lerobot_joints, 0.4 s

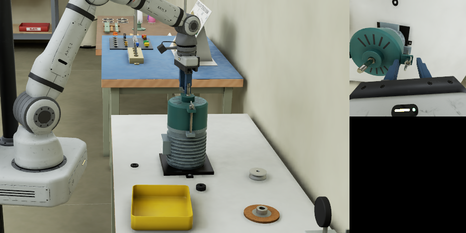R joints -38 23 94 0 63 -165, 484 332 973, 0 0 -100, -39 92 0, 43. Torso joints 407. Base. Camera 558 -1609 1531, -5 95 -32, 100 6 3
{"j1.pos": -38.0, "j2.pos": 22.9, "j3.pos": 94.2, "j4.pos": 0.1, "j5.pos": 62.7, "j6.pos": -164.9, "grip.pos": 39, "t1.pos": 406.8, "forward.pos": 0.0, "left.pos": 0.0, "turn_left.pos": 0.0}

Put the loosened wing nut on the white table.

{"j1.pos": -38.1, "j2.pos": 22.9, "j3.pos": 94.2, "j4.pos": -0.1, "j5.pos": 62.6, "j6.pos": -117.0, "grip.pos": 39, "t1.pos": 406.8, "forward.pos": 0.2, "left.pos": 0.0, "turn_left.pos": 0.0}
